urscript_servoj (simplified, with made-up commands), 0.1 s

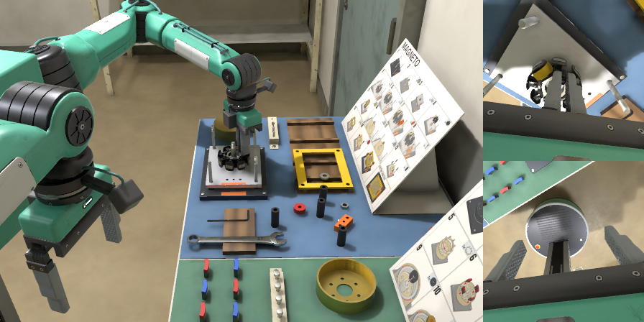R joints 110 41 -82 125 -65 98 -92, 403 -130 284, 0 0 -100, 0 -100 0, 110. L joints 103 95 -110 122 85 -84 75, 397 499 65, 0 1 -100, 74 -67 0, 7. Torso joints 581. Base. Camera 730 -471 731, -27 78 -57, 95 31 -2
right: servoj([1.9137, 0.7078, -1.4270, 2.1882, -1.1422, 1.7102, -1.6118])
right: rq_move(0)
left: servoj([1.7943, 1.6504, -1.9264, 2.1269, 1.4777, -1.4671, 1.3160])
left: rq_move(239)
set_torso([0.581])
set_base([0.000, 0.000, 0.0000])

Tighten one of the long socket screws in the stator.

left: servoj([1.7547, 1.6455, -1.8901, 2.1275, 1.4807, -1.4600, 0.8144])
left: rq_move(255)
